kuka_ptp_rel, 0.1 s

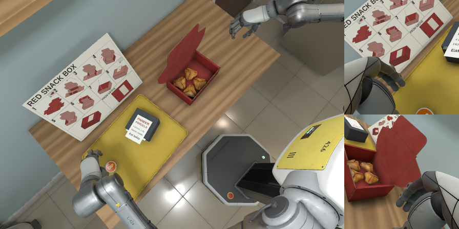R joints 25 73 -30 128 69 -50 9, 565 -283 172, 10 10 -99, 70 70 14, 38, tips 14 24 134, 25 77 135, 6 78 135, -12 79 131. L joints 9 54 8 104 60 -76 -4, 578 544 116, 0 -1 -100, -97 24 0, 68, tips 12 -8 134, 26 -93 135, 7 -93 135, -11 -43 72. Torso joints 777. Base. Camera 375 346 939, 18 -18 -97, -71 -71 0

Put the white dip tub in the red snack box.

R: GRIP(38.2)
L: PTP_REL {A1 -1.31, A2 -1.27, A3 -0.26, A4 0.13, A5 -2.36, A6 1.27, A7 1.40}
L: GRIP(68.3)
